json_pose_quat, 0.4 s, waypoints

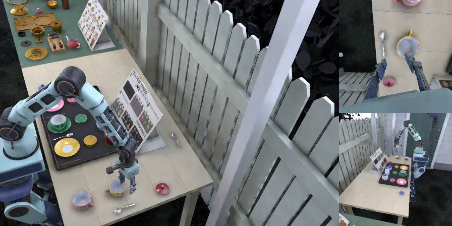R 424 -263 108, 0 1 -100, -30 95 1, 63. Base. Camera 133 -1064 1443, 36 61 -70, 90 -43 9
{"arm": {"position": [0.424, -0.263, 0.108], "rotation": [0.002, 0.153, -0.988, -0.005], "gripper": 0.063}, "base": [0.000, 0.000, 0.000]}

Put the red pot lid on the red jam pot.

{"arm": {"position": [0.588, -0.289, 0.082], "rotation": [-0.001, -0.047, -0.999, -0.005], "gripper": 0.042}}
